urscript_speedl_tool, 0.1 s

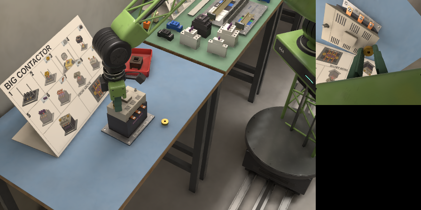R -125 892 865, 0 100 0, 25 0 -97, 24. Base. Camera 1024, 1 71 70, 100 -1 0

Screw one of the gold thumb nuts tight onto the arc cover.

speedl(in_tool([-0.001, -0.003, 0.008, 0.00, 0.00, 0.00]), a=5)
rq_move(225)
set_base([0.000, 0.000, 0.00])
